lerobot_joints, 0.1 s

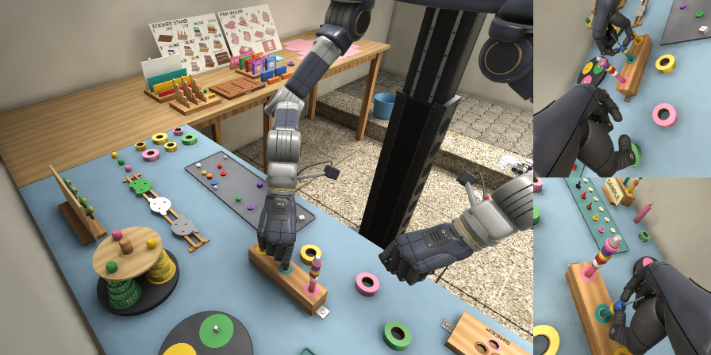R joints 2 49 -51 63 36 -59 1, 587 67 891, 1 2 -100, 75 66 2, 6, tips 18 31 107, 18 60 109, 7 44 67, -10 41 60, -21 40 54. L joints 78 67 -95 98 85 -54 -31, 465 270 928, 1 -1 -100, -71 71 -2, 10, tips 17 -29 106, 18 -65 108, 7 -43 74, -10 -40 66, -22 -39 60. Torso joints 630. Base. Camera 907 356 1444, -53 -58 -62, -74 67 0
{"right_j1.pos": 2.1, "right_j2.pos": 48.8, "right_j3.pos": -51.2, "right_j4.pos": 63.1, "right_j5.pos": 36.2, "right_j6.pos": -58.6, "right_j7.pos": 0.8, "right_grip.pos": 6, "right_thumb_x.pos": 17.9, "right_thumb_y.pos": 31.4, "right_thumb_z.pos": 106.5, "right_index_x.pos": 18.5, "right_index_y.pos": 59.9, "right_index_z.pos": 108.5, "right_middle_x.pos": 6.7, "right_middle_y.pos": 44.1, "right_middle_z.pos": 66.5, "right_ring_x.pos": -10.2, "right_ring_y.pos": 40.7, "right_ring_z.pos": 59.8, "right_little_x.pos": -21.3, "right_little_y.pos": 40.3, "right_little_z.pos": 54.2, "left_j1.pos": 78.3, "left_j2.pos": 67.1, "left_j3.pos": -95.1, "left_j4.pos": 97.7, "left_j5.pos": 84.9, "left_j6.pos": -54.3, "left_j7.pos": -30.6, "left_grip.pos": 11, "left_thumb_x.pos": 17.1, "left_thumb_y.pos": -28.9, "left_thumb_z.pos": 106.5, "left_index_x.pos": 17.7, "left_index_y.pos": -65.2, "left_index_z.pos": 108.0, "left_middle_x.pos": 6.6, "left_middle_y.pos": -43.2, "left_middle_z.pos": 74.5, "left_ring_x.pos": -9.8, "left_ring_y.pos": -39.9, "left_ring_z.pos": 66.0, "left_little_x.pos": -21.5, "left_little_y.pos": -39.1, "left_little_z.pos": 59.8, "t1.pos": 630.4, "forward.pos": 0.0, "left.pos": 0.0, "turn_left.pos": 0.0}

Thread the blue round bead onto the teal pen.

{"right_j1.pos": 2.2, "right_j2.pos": 49.6, "right_j3.pos": -50.8, "right_j4.pos": 64.1, "right_j5.pos": 36.4, "right_j6.pos": -60.2, "right_j7.pos": 1.3, "right_grip.pos": 11, "right_thumb_x.pos": 17.9, "right_thumb_y.pos": 27.8, "right_thumb_z.pos": 106.5, "right_index_x.pos": 18.4, "right_index_y.pos": 64.4, "right_index_z.pos": 108.5, "right_middle_x.pos": 6.7, "right_middle_y.pos": 44.1, "right_middle_z.pos": 66.4, "right_ring_x.pos": -10.5, "right_ring_y.pos": 40.9, "right_ring_z.pos": 59.5, "right_little_x.pos": -20.7, "right_little_y.pos": 40.2, "right_little_z.pos": 54.2, "left_j1.pos": 75.4, "left_j2.pos": 64.3, "left_j3.pos": -99.1, "left_j4.pos": 103.7, "left_j5.pos": 71.6, "left_j6.pos": -50.9, "left_j7.pos": -14.3, "left_grip.pos": 11, "left_thumb_x.pos": 17.1, "left_thumb_y.pos": -29.0, "left_thumb_z.pos": 106.4, "left_index_x.pos": 17.7, "left_index_y.pos": -65.1, "left_index_z.pos": 107.9, "left_middle_x.pos": 6.6, "left_middle_y.pos": -43.2, "left_middle_z.pos": 74.6, "left_ring_x.pos": -9.9, "left_ring_y.pos": -39.9, "left_ring_z.pos": 66.1, "left_little_x.pos": -20.8, "left_little_y.pos": -38.9, "left_little_z.pos": 59.4, "t1.pos": 630.4, "forward.pos": 0.0, "left.pos": -0.1, "turn_left.pos": 0.0}
